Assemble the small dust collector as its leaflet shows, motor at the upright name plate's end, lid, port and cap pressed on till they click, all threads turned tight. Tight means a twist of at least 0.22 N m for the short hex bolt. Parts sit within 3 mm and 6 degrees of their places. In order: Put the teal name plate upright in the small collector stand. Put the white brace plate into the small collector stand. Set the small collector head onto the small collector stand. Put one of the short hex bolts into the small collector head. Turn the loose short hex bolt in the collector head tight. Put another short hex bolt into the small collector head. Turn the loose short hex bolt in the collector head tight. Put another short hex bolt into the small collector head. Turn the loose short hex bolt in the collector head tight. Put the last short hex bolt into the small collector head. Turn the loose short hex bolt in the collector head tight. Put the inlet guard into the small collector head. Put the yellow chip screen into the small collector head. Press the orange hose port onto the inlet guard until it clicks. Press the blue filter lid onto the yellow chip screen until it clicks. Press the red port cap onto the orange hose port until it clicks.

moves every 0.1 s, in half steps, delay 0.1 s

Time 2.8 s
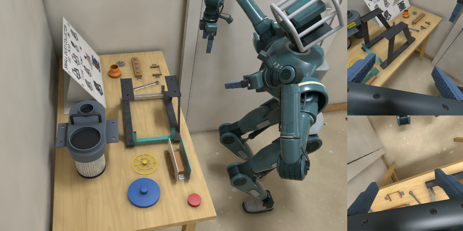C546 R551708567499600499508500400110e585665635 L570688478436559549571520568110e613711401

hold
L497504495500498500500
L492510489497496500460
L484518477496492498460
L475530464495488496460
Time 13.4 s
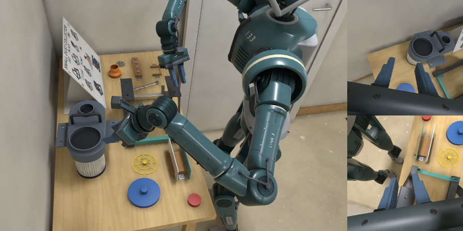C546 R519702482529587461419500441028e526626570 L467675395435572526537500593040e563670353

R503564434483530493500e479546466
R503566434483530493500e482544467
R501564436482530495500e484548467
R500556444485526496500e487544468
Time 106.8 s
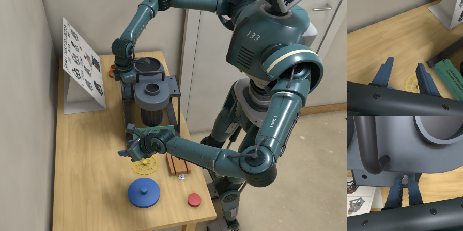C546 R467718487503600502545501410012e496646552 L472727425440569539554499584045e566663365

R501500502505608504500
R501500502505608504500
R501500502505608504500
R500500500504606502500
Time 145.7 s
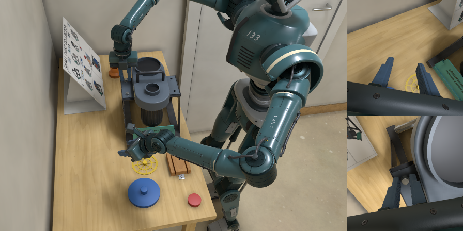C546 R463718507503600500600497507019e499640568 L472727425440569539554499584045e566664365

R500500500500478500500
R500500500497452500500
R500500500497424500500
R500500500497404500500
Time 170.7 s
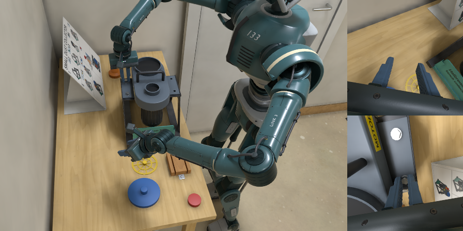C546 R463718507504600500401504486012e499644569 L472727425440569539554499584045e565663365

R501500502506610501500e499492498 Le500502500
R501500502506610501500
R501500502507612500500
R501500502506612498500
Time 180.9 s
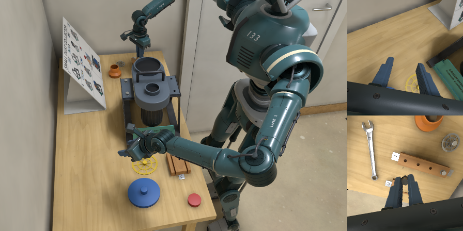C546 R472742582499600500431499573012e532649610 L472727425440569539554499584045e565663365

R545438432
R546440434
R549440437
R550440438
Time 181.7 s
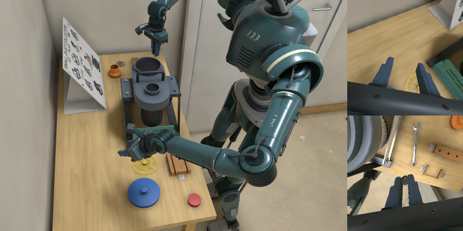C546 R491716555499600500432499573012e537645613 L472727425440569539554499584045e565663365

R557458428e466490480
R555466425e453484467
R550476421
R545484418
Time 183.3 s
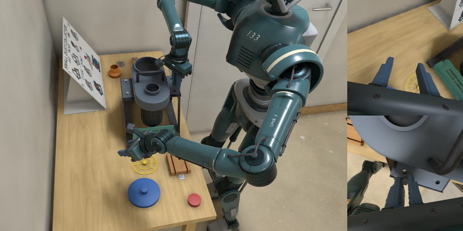C546 R516714497500600500431500573012e500643569 L472727425440569539554499584045e565663365

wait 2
R497500500
R496502498
R495504496
R495506493
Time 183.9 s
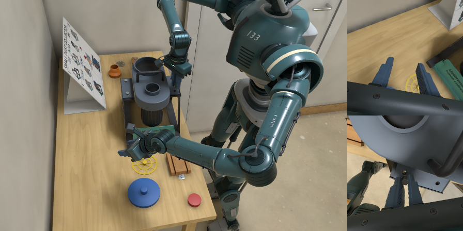C546 R515714497500600499432500573012e500643569 L472727425440569539554499584045e565663365

R497506495
R498508497
R497510500
R498512501
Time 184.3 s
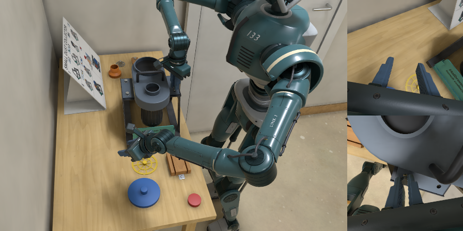C546 R514716496500600500431500573012e499644568 L472727425440569539554499584045e565663365

R500510500
R500508500
R500510500
hold
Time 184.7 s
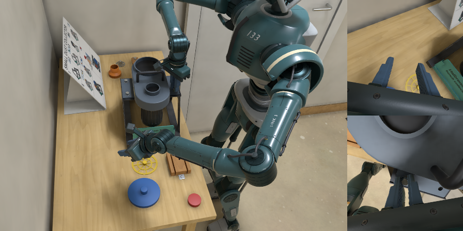C546 R514717496500600500431500573012e499645568 L472727425440569539554499584045e565663365

R500500500
hold
R499500498
hold
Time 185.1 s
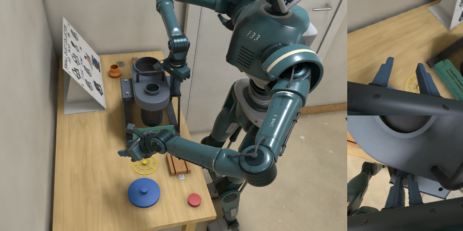C546 R515718496500600499431500573012e499645568 L472728425440569539554499584045e565663365

hold
hold
R499500498500508500500
R499502498500528500500
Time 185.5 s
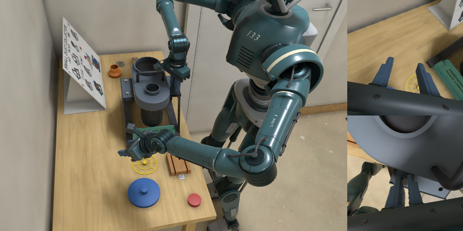C546 R515718496500600500432500573012e499645568 L472727426440569539554499584045e565663365

R499502498500550500500
R499502498500574500500
R499504498500590500500
R499504498500596500500
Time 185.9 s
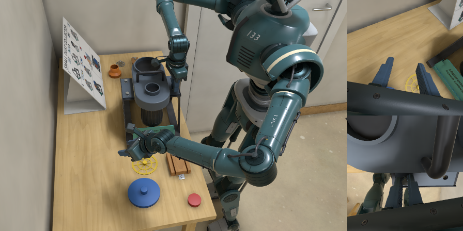C546 R514718496500600499469501595012e499647568 L472727425440569539554499584045e565663365

R499502498501596502500
R499502498501594502500
R498502497500592500500
R498504497500578500500
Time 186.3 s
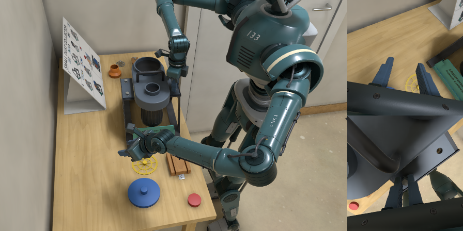C546 R514718496500600500539500592012e500650569 L472727425440569539554499584045e565663365

R498504497500558500500
R498504497500530500500
R498502497500510500500
hold
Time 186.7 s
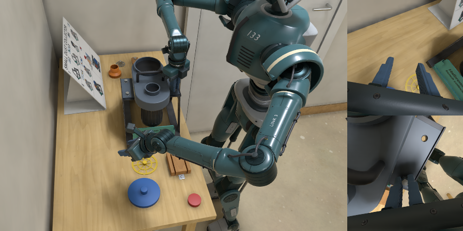C546 R515718496500600500568500574012e500652570 L473727426440569539554499584045e565663365

hold
R499500498
R498500497498500501510
R497500495498500501507
hold
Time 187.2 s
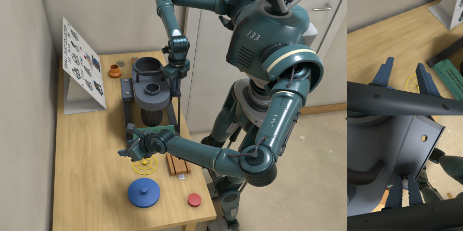C546 R514718496500600499568500573016e500652570 L472727425440569539554499584045e565663365

hold
hold
hold
R502500503501478502500
R503500505501452502500
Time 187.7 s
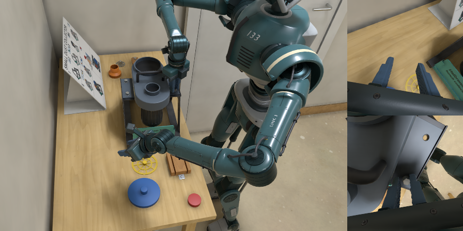C546 R514718495500600499568501573019e500652569 L472727425440569539554499584045e565663365

R502500503501426502500
R500500500502404503500
R502500499504394502500e495482489
R502500499503394500500
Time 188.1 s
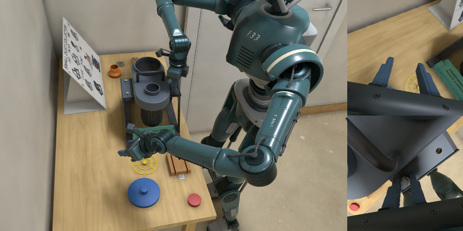C546 R514718496498600500522501598019e500651569 L472727425440569539554499584045e565663365

R500498500503394500500
R500500503506396501500e497484492
R500500500506394501500
R500500500504394499500
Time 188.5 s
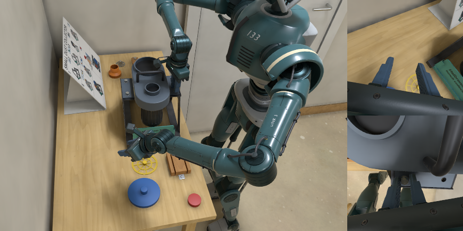C546 R515718496496600501445497583019e499647567 L472727425440569539554499584045e565663365

R500500500503394498500e498484497
R500500500503394498500
R500500500505392497500
R500500500505394497500
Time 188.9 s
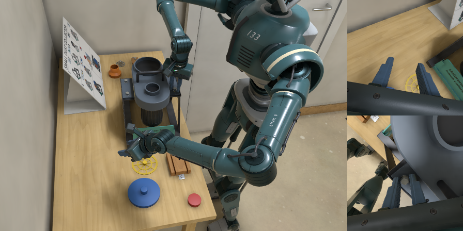C546 R515718496495600501402495518019e499644566 L472728425440569539554499584045e565663365

R500500500503394498500e500482493
R500500500504394499500
R500500500504394499500
R500500500505394497500
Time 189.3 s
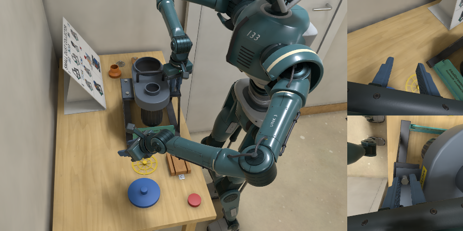C546 R515718496495600501419497441019e498641565 L472727425440569539554499584045e565663365

R500500500505394497500
R500500500503394498500e500484497
R500500500503394498500
R500498500504394499500
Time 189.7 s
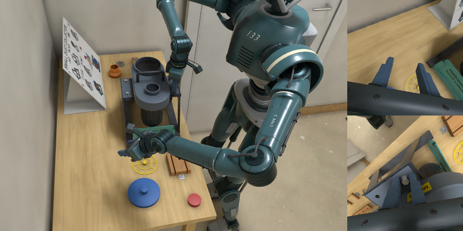C546 R515718496496600501486501401019e498638564 L472727425440569539554499584045e565663365

R500500500504394499500
R500500500506394498500e499482491
R500500500506394498500
R500500500503398498500
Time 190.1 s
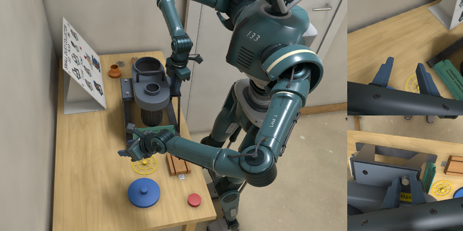C546 R515718496495600501562504422019e498635563 L472727425440569539554499584045e565663365

R500500500503416498500
R500500500502440499490
R500500500502468499500
hold
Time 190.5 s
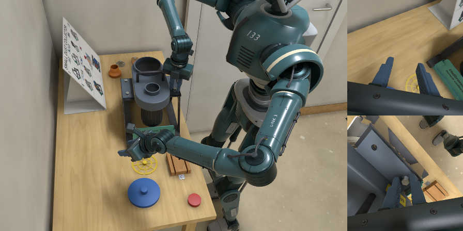C546 R515718496495600501596505473018e498634563 L472727425440569539554499584045e565663365

hold
hold
R500500500501500502496
R500500500501504502500
R500500500498524501500
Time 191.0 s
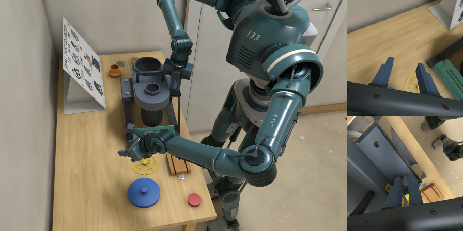C546 R515718496495600501597505478012e498634563 L472727425440569539554499584045e565663365

R500500500498546501500e500500503
R498500501497574502500
R498500501497594502500
R498500501495604503500
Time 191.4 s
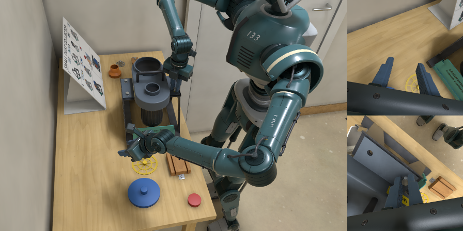C546 R515718496495600501589505454012e498635563 L472727425440569539554499584045e565663365

R498500501495606503500e500504503
R498500501497606502500
R498500501497608502500
R498500501495608503500
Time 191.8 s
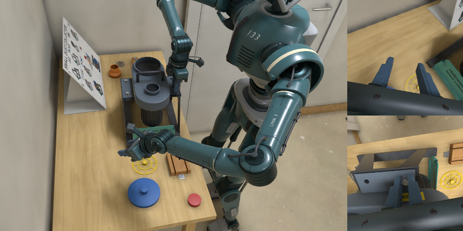C546 R515718496496600501522502402012e498637563 L472727425440569539554499584045e565663365

R498500501495606503500
R498500501497608502500e500512507
R498500501497606502500
R500500503495606503500
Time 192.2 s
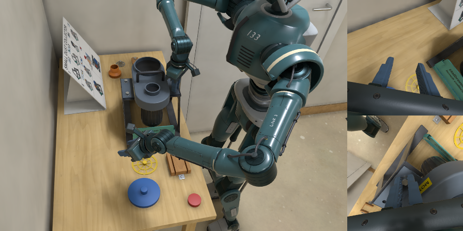C546 R515718496496600502444499417012e498640564 L472728425440569539554499584045e565663365

R500500503495606503500e501510509
R500500503495606503500
R500500503497606502500
R500500503497606502500e499510506
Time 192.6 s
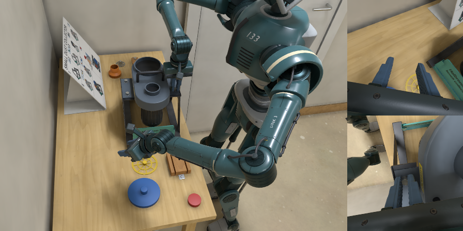C546 R515718496496600501402496483012e499643566 L472728425440569539554499584045e565664365

R500500503497606502500
R500500503495608503500
R500500503495608503500e502512503
R500500503497606502500
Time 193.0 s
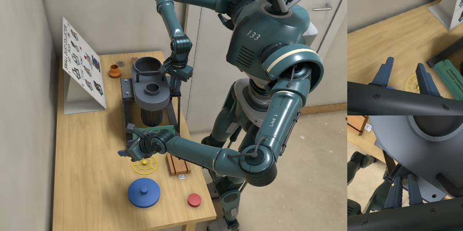C546 R515718496496600501420496560012e499646567 L472727425440569539554499584045e565663365

R501500502497606502500
R501500502497606502500
R501500502496606501500e502510503
R501500502496606501500
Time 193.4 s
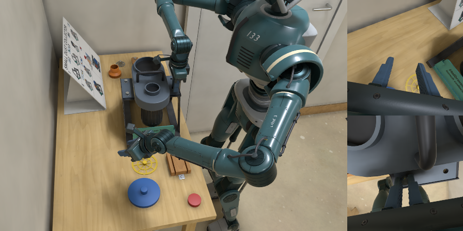C546 R515718496495600501487498599012e499649568 L472727425440569539554499584045e565663365

R501500502497602502500
R500500500497584502500
R500500500497560502510
R500500500498532501507
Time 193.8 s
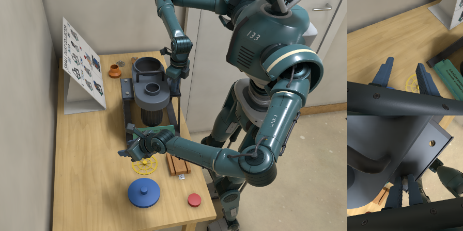C546 R515718496495600501557502582012e500652568 L472727425440569539554499584045e565663365

R500500500500510500500
hold
hold
hold
R500500500500478500500
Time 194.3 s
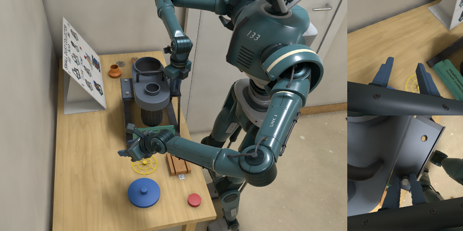C546 R515718496495600501568502573019e500653568 L472727425440569539554499584045e565663365

R500500500502452499500
R500500500503424498500e497484500
R500500500503404498500
R500500500503394498500
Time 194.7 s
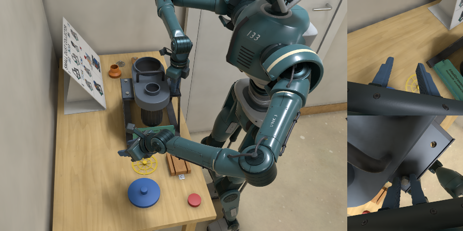C546 R515718496496600501541501591019e500651568 L472727425440569539554499584045e565663365

R500500500504392499500e498484497
R500500500504394499500
R500500500503394498500
R500500500505394497500e497480495
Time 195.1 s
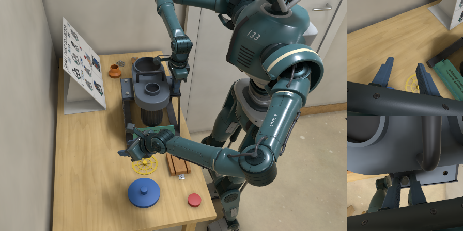C546 R515718496495600501472498596019e499648567 L472727425440569539554499584045e565663365

R500500500506394498500
R500498500504394499500
R501498502503394498500
R501500502503394498500e499482496
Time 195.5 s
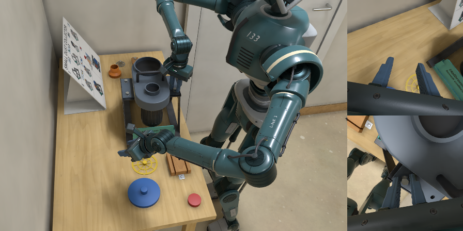C546 R515718496496600501407495537019e499645566 L472727425440569539554499584045e565663365

R500500500503392498500
R499500498506394498500
R500502500506394498500
R500500500503394498500
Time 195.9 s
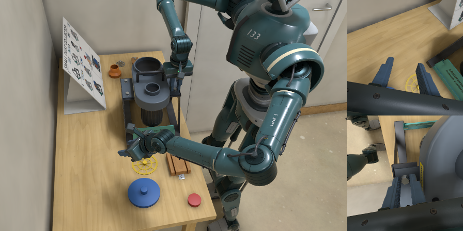C546 R515718496496600501409497459019e498642565 L472727425440569539554499584045e565663365

R500500500503394498500
R500500500504394499500e500482493
R500500500506394498500
R500498500505394497500
